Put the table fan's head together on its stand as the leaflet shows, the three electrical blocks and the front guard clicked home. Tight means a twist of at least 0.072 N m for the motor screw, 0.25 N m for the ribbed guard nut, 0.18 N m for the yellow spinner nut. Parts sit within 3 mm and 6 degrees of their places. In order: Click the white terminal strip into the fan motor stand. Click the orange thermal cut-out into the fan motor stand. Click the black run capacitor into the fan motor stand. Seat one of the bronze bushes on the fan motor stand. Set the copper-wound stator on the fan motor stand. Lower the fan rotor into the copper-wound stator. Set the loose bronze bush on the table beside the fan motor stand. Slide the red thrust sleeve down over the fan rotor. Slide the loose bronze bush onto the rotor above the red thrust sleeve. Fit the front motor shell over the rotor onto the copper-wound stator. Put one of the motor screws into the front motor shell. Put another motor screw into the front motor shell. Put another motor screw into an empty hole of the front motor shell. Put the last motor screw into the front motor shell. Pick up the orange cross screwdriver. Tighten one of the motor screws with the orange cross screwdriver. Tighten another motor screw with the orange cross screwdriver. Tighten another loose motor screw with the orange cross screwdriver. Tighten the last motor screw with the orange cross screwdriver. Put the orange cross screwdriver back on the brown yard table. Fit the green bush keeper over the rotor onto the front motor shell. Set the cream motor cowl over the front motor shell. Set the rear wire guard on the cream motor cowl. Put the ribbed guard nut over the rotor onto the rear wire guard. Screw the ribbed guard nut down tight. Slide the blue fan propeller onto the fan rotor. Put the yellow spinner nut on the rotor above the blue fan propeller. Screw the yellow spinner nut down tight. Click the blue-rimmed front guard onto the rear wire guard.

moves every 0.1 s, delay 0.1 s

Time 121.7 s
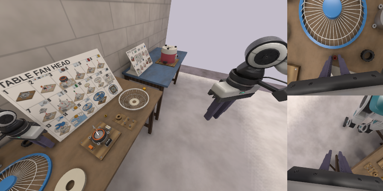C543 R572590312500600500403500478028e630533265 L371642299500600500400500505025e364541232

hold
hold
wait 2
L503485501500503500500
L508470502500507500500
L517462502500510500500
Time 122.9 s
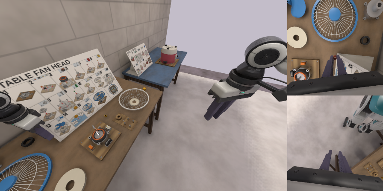C543 R572590312500600500403500478028e630533265 L388618302500600500406500533013e364538233

L546477506499515500500e505488525
L547479507499515499500e508483530
L548479507500514499500e510484531
L548479507500514499500
L547478507500515499500
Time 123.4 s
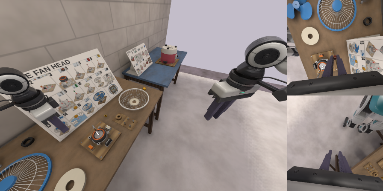C543 R572590312500600500403500478028e630533265 L411606306500600500417500556013e367532245

L546477507500515500500
L543479506500514500500
L538484506500512499500
L526498504500509499500
L514510502500506499500e508498511
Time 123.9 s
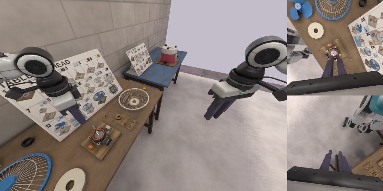C543 R572590312500600500403500478028e630533265 L437594310500600500436500577013e378524265

L506510501500504499500
hold
hold
hold
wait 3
L500509500
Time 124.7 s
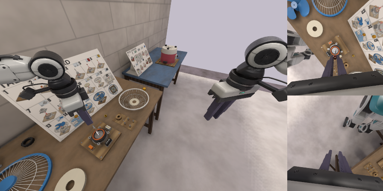C543 R572590312500600500403500478028e630533265 L439598310500600500440500580013e378524266

L501519500
L500525500
L500525501
L500521500
L500514500
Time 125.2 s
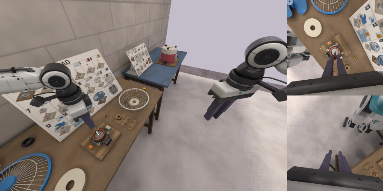C543 R572590312500600500403500478028e630533265 L439607310500600500440500580013e379528267

L500507500
hold
hold
hold
L500507500
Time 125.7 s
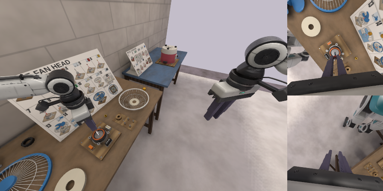C543 R572590312500600500403500478028e630533265 L439611310500600500440500580013e379530268

L500516499
L500523499
L500526500e502507504
L500526500e503506505
L500523500
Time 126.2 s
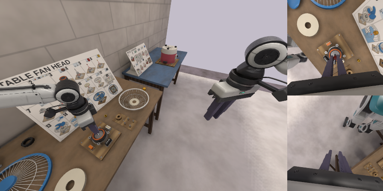C543 R572590312500600500403500478028e630533265 L439622310500600500440500580013e379533269

L500518500
L500512500
L500506500
hold
hold
L500501500
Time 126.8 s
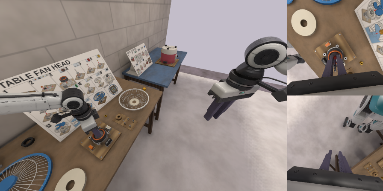C543 R572590312500600500403500478028e630533265 L439629310500600500440500580013e380536271

L500500500500500500510
L500500500500500500507
hold
hold
hold
hold
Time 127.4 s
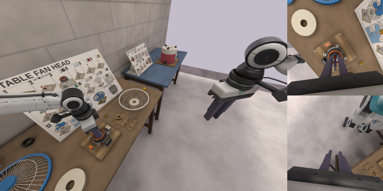C543 R572590312500600500403500478028e630533265 L439629310500600500440500580020e380536271

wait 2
L500483500
L500466500
L500454500
L500450501500499500500e498479493
L499457504500497500500
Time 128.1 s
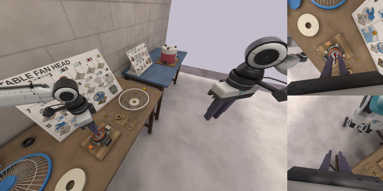C543 R572590312500600500403500478028e630533265 L439613310500600500440500580020e379529267

L498470510499495500511
L497494522499491500500
L496514534500489501500
L494524543500487501500
L493526547500485500500e519509523
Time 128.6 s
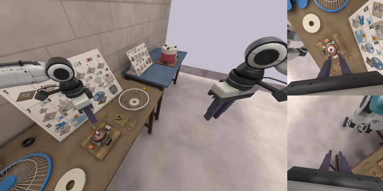C543 R572590312500600500403500478028e630533265 L437607322500600500428500570031e383528273

L493529547500485500500e521511523
L494532545501485500500e523514523
L494538540501485500500
L495540533501486500500
L497537520502489501500
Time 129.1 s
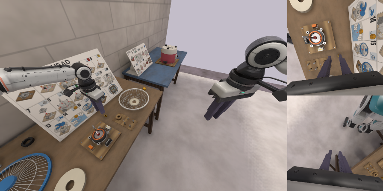C543 R572590312500600500403500478028e630533265 L434622343500600499413501549031e393534284

L499529510502493501500
L500516503
L500505501501499500500
hold
hold
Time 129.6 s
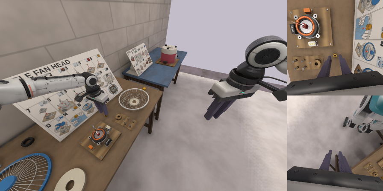C543 R572589312500600500403500478028e630533265 L433634349500600500408500539031e398542287

hold
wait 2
L500510500
L501520500
L501522500
L500516501
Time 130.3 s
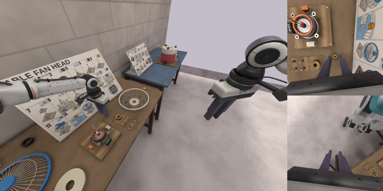C543 R572590312500600500403500478028e630533265 L433638349500600500408500539031e399544288

L500508500
L500502500
hold
L500500500500500500468
hold
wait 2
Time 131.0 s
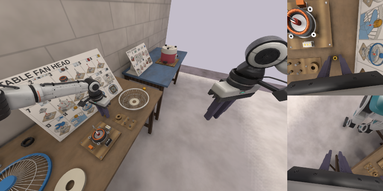C543 R572590312500600500403500478028e630533265 L433643349500600500408500539031e400546288

hold
hold
hold
hold
L500486497500503500500e496490499
L501471493500506500500e490481495
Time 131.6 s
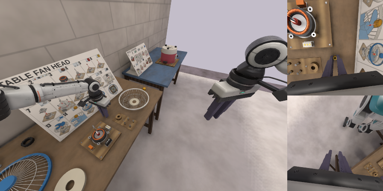C543 R572589312500600500403500478028e630533265 L434640349500600500409500540014e399544288

L502462483500508500500e483477490
L503460474499511500500e479475484
L503460469499512500500e479478483
L504461467499512500500e480479481
L505461466499512500500
